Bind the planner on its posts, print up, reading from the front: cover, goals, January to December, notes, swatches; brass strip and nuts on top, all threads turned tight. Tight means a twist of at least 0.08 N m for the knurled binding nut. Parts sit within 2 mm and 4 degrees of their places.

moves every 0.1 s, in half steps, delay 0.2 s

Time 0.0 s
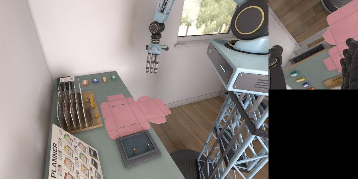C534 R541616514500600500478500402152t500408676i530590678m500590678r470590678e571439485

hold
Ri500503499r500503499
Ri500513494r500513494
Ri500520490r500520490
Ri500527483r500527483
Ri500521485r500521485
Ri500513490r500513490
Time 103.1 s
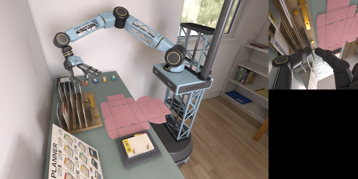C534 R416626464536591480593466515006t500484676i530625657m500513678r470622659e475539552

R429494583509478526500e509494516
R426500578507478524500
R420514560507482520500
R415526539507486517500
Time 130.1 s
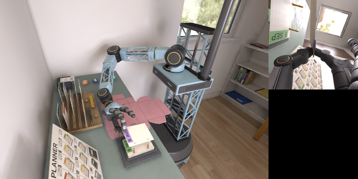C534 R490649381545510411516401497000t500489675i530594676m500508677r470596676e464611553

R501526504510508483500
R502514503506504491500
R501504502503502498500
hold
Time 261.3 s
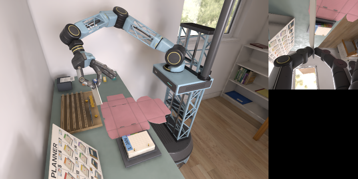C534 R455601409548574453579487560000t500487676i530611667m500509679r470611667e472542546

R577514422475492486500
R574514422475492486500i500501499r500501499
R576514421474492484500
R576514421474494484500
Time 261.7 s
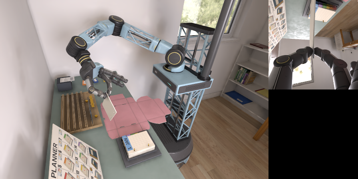C534 R472604393558560445574490567000t500487676i530614665m500509678r470614665e465555541

R574514425475494486500
R564512435478494486500e472602461
R549510448483496490500e477612468
R526506471488498494500e487578482
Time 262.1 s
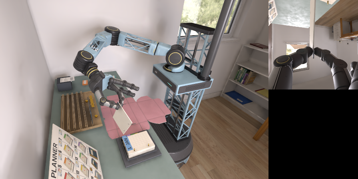C534 R486606378566545440570494571000t500487676i530615665m500509678r470615665e460568535

Re495536494
hold
hold
hold
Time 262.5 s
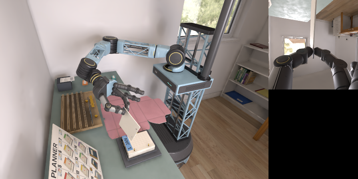C534 R490607373568539438568496573000t500487676i530615665m500509678r470615665e457584531

hold
Rt500507497m500490495
R500500500502502499500t500513494i500497502m500479490r500497502
R501508502504504492500t500520490i500493505m500470483r500492505
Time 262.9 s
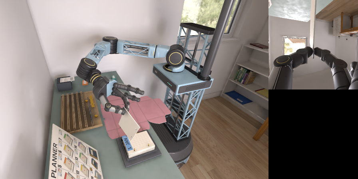C534 R490607373568538438568496573000t500487676i530615665m500509678r470615665e457584531

R501516504508508484500i500492505m500470483r500492505
R499524506511512477500i500492505r500492505
R500526507515514472500i500492505r500492505
R500530507516516471500i500492505r500492505
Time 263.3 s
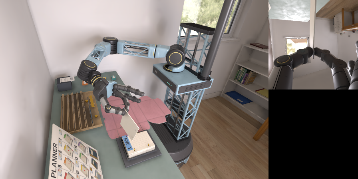C534 R490610373569535436571485568000t500489675i530607670m500508678r470606670e457586533

R499530508515516470500i500493504r500492504
R500530510515516470500
R500530507515516470500
R502530506515516470500r500498501
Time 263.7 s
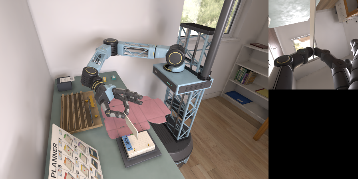C534 R490616375568527432573461556000t500489675i530598675m500508678r470597675e458591537

R500532507516514471500
R500532510516514471500
R501532509515516470500
R500534510515516470500
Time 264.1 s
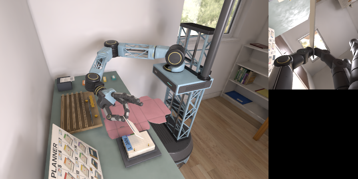C534 R491622376565522428568442544000t500489675i530598675m500508678r470595676e459595540

R500536510516516471500
R501538509516516471500
R503540510515516470500
R501542512515516470500
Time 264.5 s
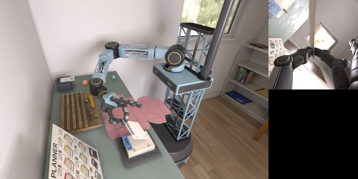C534 R491629378560517422558423528000t500489675i530598675m500508678r470595676e460599545

R501544512515516470500
R501542512516516471500
R501544512516516471500
R501544509516516471500
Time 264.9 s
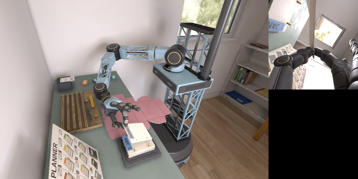C534 R491639381553512416538408511000t500489675i530598675m500508678r470595676e462606551

R503544510515516470500
R501542512515516470500
R501540512516514471500
R503536508514512475500
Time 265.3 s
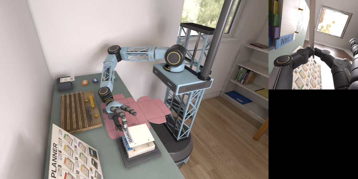C534 R491649383545511411517402496000t500489675i530598675m500508678r470595676e465611556

R501526504510510483500
R501514504506506491500
hold
hold
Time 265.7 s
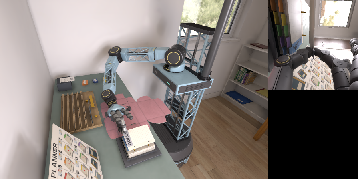C534 R491654384540512409503401488000t500489675i530598675m500508678r470595676e466613557

hold
R503504500
R504510502497502500500
R503510500
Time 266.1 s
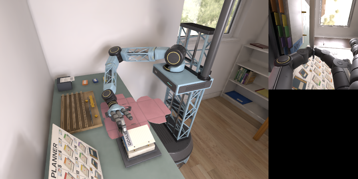C534 R491655384540512409503401488000t500489675i530598675m500508678r470595676e466613558

R503506500
hold
hold
hold
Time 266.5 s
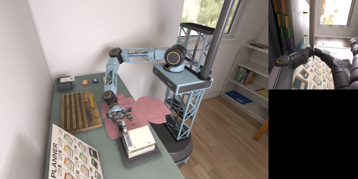C534 R492656384539511409502401489000t500489675i530598675m500508678r470595676e467617558

R500502500500502500500
R500506503
R500508503500502500500
R500510500
R500506497507500503500
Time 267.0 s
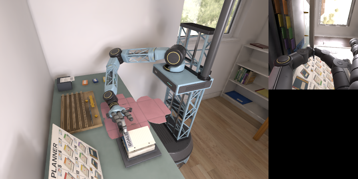C534 R492657384539511408502401489000t500489675i530598675m500508678r470595676e467618559

R500502497513500505500
R503498498511500505500
hold
R500500500503500500500
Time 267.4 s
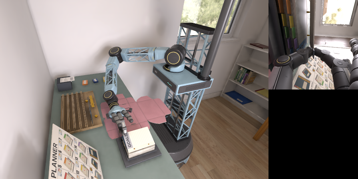C534 R492658384538517409505402483000t500489675i530598675m500508678r470595676e465611557

hold
hold
hold
hold
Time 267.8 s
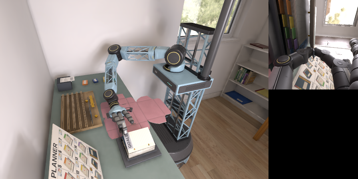C534 R492658384538519409505402482000t500489675i530598675m500508678r470595676e465609556

Rt500514494i500498500m500477488r500499500
R501500502t500510496m500483492
R504500502t500507497i500498501m500488494
R508500504t500505498i500498501m500491496
R516500506t500504499i500499500m500493497r500501500
R523498508t500503499i500503498m500494498r500505498
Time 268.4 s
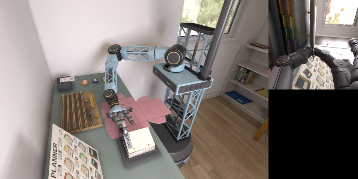C534 R492658384538519409505402482000t500488675i530596676m500509678r470594676e465609557

R519498506t500502499i500508496m500495498r500508496
Rt500502499i500511495m500496498r500511494
Ri500512494m500497499r500511494
Ri500510494r500510494
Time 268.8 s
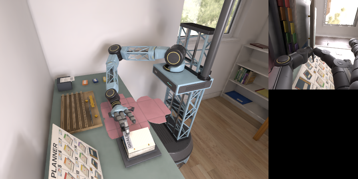C534 R495658385537519409505402482000t500487676i530598674m500509678r470598675e465610558

Rt500501499i500505497m500498499r500505497
R503498500t500501500i500498501m500499500r500498501
R503496500t500499500i500494504m500500499r500494504
R501494504m500501500
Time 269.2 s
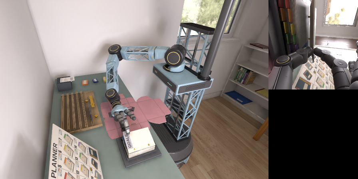C534 R495658385538519409505402482000t500487676i530611668m500510678r470610668e465609558

R497494512t500499500r500497502
R489496530t500499500m500501500e507480524
R483494544501498502500t500497500m500503500e512470533
R482474540504492509500i500501499r500501499e504432519
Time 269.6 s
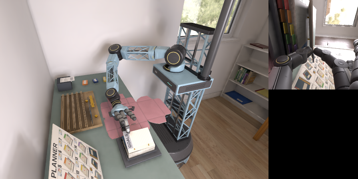C534 R495657387538519409505402482002t500486676i530605672m500511678r470605672e466609559

R487450527506484515500t500499500i500504497m500503500r500504497
R492434516508478521500i500512492r500512492e491368477
R491426511510474525500i500515490r500514491e496372474
R488432514511472526500i500513490r500512491e501380467
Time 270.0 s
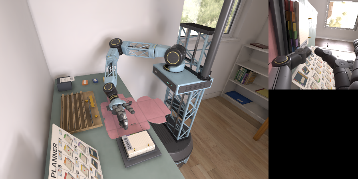C534 R492652395541523412512403480007t500483676i530606671m500513678r470605671e466595563

R483444517511472526500i500508493r500508493
R475456520511472526500i500505496r500505495
R470468524511472526500i500503497r500504497
R465480527510472525500
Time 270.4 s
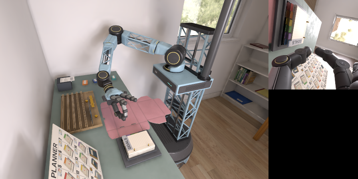C534 R489639398551539423534409477007t500484676i530621660m500514678r470620660e467569558

R462488530510472525500i500501499
R461492531513472525500
R459494532513472525500
R459496532511474526500
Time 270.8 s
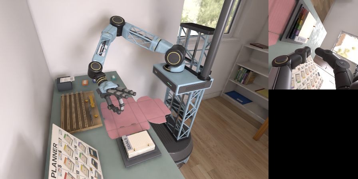C534 R481634406557556440557420480007t500484676i530625657m500514678r470624657e470550550

R457498533511474526500
R459498532511472526500
R459498532513472528500r500500499
R460498534513472528500
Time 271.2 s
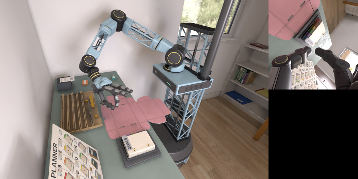C534 R472633413555571456574434487007t500484676i530625657m500514678r470624657e472541544

R462498532511474526500r500501499
R462498532511474526500
R460498534513472528500
R462498532513472528500
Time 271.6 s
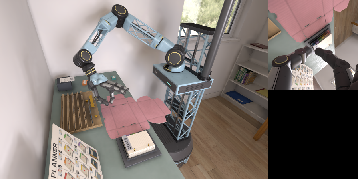C534 R464633421547583472587450499007t500484676i530625657m500514678r470625656e475533539

R462500532511474526500
R460498534511474526500
R459498532513474528500
R458502530513474528500
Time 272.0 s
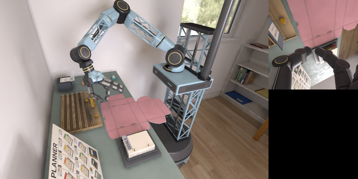C534 R456633427536592485593465512007t500484676i530625657m500514678r470625657e477527535

R452508529511474526500
R439520522510476525500
R429532507510480520500
R434538493507488513500
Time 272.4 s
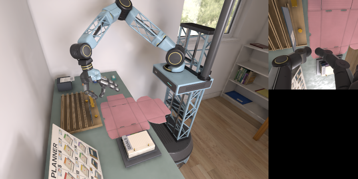C534 R445633435517598499594484530007t500484676i530625657m500514678r470625657e480521531

R449536487
R471524491
hold
hold
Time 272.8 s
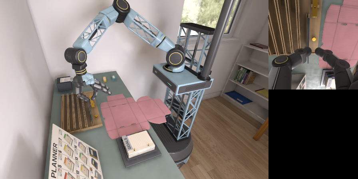C534 R433640435511599504593489536007t500484676i530625657m500514678r470625657e476526526

hold
R500516500
R497532500e488520501
R497540500e484526499
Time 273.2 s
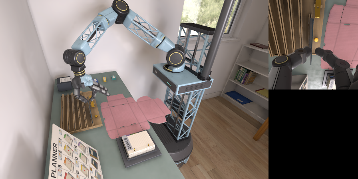C534 R432641434510599504593489536007t500484676i530625657m500514678r470625657e475527525

R499538498
R502530499
R500522500
R500512503
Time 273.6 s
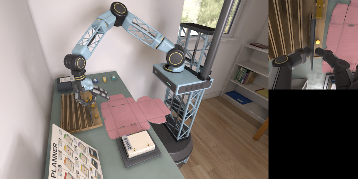C534 R431649434510599504593489536007t500484676i530625657m500514678r470625657e472532524

hold
hold
hold
Rt500504500m500496500
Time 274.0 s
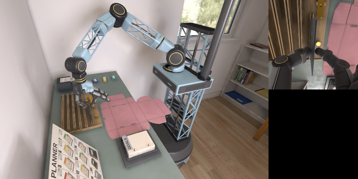C534 R431651434510599504593489536007t500484676i530625657m500514678r470625657e472533524

Rt500505500m500494500
Rt500505500
Rt500503500m500498500
Rt500507496i500497503m500488494r500497503
Rt500514493i500493506m500477488r500493506
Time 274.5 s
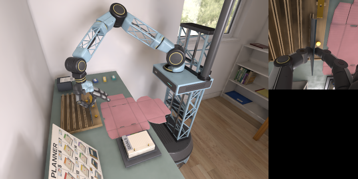C534 R431651434510599504593489536000t500487676i530625657m500511679r470625657e472532524

R500496500t500519489i500493506m500469482r500493506
R500488500t500518490i500492506r500492506
R500472500t500519490i500492506r500492506
R500452500t500518491i500492506r500492506
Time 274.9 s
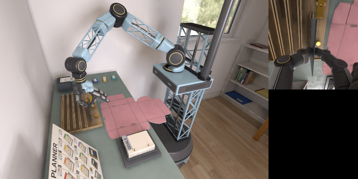C534 R431651434510599504593489536000t500489675i530619662m500509677r470618662e472532524

R503430498499502498500i500492505r500492505
R511410495498506494500i500492505r500492505e521468512
R521416488496512488500i500492505r500492505
R532448479492520479500i500492505r500492505
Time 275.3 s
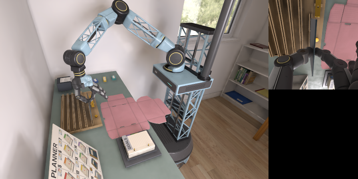C534 R432639434510599503593489535000t500489675i530608669m500509677r470608669e475527525

R539478475489524474500
R543492474489524474500
R546496475489526474500
R546496475487526472500
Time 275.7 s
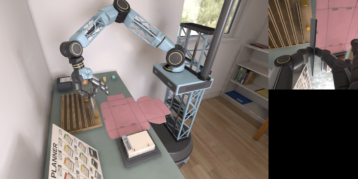C534 R439629429524597494595477522000t500489675i530600675m500509677r470600675e477525528

R544498476487526472500
R544498476487526472500
R545498473487526472500
R546498475487526472500
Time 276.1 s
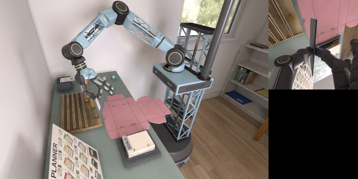C534 R449628423539590480592461507000t500489675i530599675m500509677r470599675e475530533

R546500475487526472500
R547504473489526474500
R549508472489526474500
R552514473487526472500
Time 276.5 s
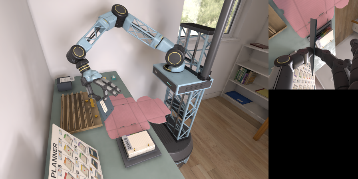C534 R459627417550579465583444494000t500489675i530599675m500509677r470599675e473535539

R552520473487526472500
R552524473487526472500
R555528470487526472500
R557534469486526473500
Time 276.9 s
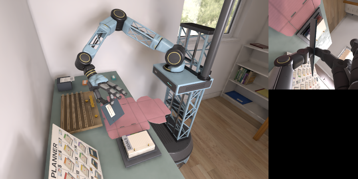C534 R470630411556565449568429484000t500489675i530599675m500509677r470599675e471542545

R557538469487526475500
R557540469489528474500
R559540470489528474500
R559540470487526475500
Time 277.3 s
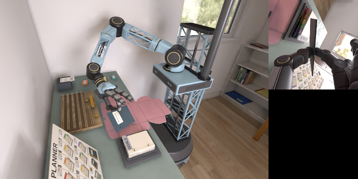C534 R482637404556550433550416479000t500489675i530599675m500509677r470599675e468556552

R559540470487526475500
R561540468489526474500
R561538468489526474500
R558538468487526475500e503632518
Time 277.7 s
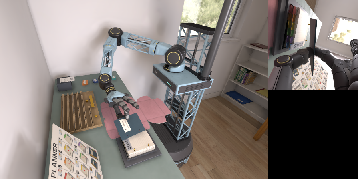C534 R496646396548532418527406479000t500489675i530599675m500509677r470599675e465582560

R552536473489524478500e509630513
R545530477492520481500e514618512
R534522486495514486500e516596508
R517512493497508492500e510552507
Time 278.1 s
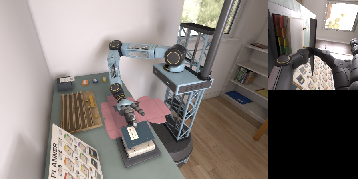C534 R506653389538518409508402484000t500489675i530599675m500509677r470599675e467608562

R506502498e504516502
Re501502502
hold
hold
